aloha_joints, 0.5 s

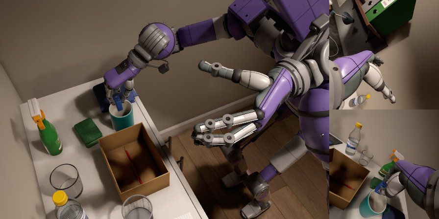R joints 88 35 -33 115 34 -100 42, 588 -166 964, 17 0 -99, 99 0 17, 5, tips 15 32 124, 16 60 125, 6 45 63, -10 42 56. L joints 125 48 -34 122 39 -97 142, 539 204 1340, 84 -53 1, -53 -84 13, 96, tips 15 12 123, 21 -106 124, 4 -106 125, -13 -107 122. Torso joints 326. Camera 723 452 1690, -27 -56 -78, -90 44 0
[2.183, 0.837, -0.599, 2.135, 0.678, -1.700, 2.481, 1.00, 0.015, 0.012, 0.123, 0.021, -0.106, 0.124, 0.004, -0.106, 0.125, -0.013, -0.107, 0.122, 1.535, 0.612, -0.584, 2.008, 0.592, -1.738, 0.724, 0.06, 0.015, 0.032, 0.124, 0.016, 0.060, 0.125, 0.006, 0.045, 0.063, -0.010, 0.042, 0.056, 0.326]

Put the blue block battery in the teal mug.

[2.184, 0.836, -0.599, 2.135, 0.677, -1.702, 2.481, 1.00, 0.015, 0.012, 0.123, 0.021, -0.106, 0.124, 0.004, -0.106, 0.125, -0.013, -0.107, 0.122, 1.511, 0.672, -0.531, 2.012, 0.653, -1.739, 0.689, 0.00, 0.016, 0.042, 0.121, 0.017, 0.052, 0.123, 0.006, 0.045, 0.063, -0.010, 0.042, 0.056, 0.326]
